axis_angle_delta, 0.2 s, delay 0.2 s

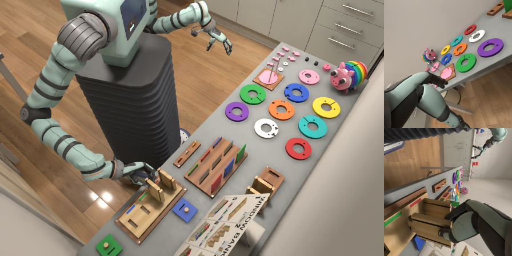R 259 -473 116, 65 -26 -71, 40 92 2, 8, tips 12 30 105, 18 49 106, 3 51 105. L 341 216 139, 0 0 -100, -100 0 0, 81, tips 13 10 103, 18 -89 104, 3 -90 105. Base. Camera 535 -814 1023, -18 54 -82, 96 28 -3

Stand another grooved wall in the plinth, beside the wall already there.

right position: 0.0 -0.1 -0.8; rotation: 0.97 -0.26 0.00 2.2; gripper: 0.0; thumb: 0.1 1.0 -0.3; index: -0.1 -0.7 -0.2; middle: 0.0 -0.3 -0.1
left position: 0.0 0.0 0.0
base: 0.0 0.0 0.0
